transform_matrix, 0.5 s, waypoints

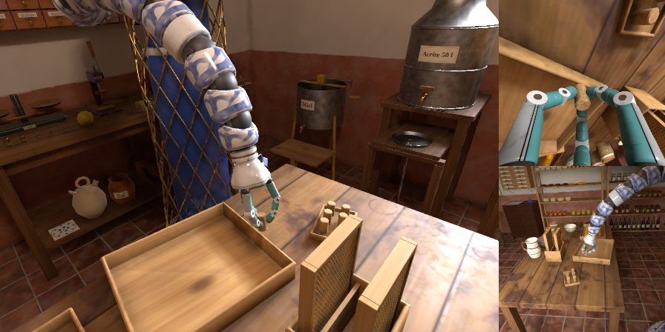R 741 303 99, 25 19 -95, 75 57 32, 17, tips 0 -18 145, 14 8 144, -14 8 144. Camera 1281 285 539, -88 -1 -48, 2 100 -5
matrix: -0.605 0.754 0.254 0.741 0.796 0.574 0.193 0.303 0.000 0.319 -0.948 0.099; gripper: 0.017; thumb: 0.000 -0.018 0.145; index: 0.014 0.008 0.144; middle: -0.014 0.008 0.144

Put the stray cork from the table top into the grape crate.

matrix: -0.539 0.798 0.269 0.803 0.843 0.512 0.166 0.257 -0.005 0.317 -0.949 0.060; gripper: 0.002; thumb: 0.000 -0.006 0.139; index: -0.003 -0.001 0.135; middle: 0.002 -0.001 0.135
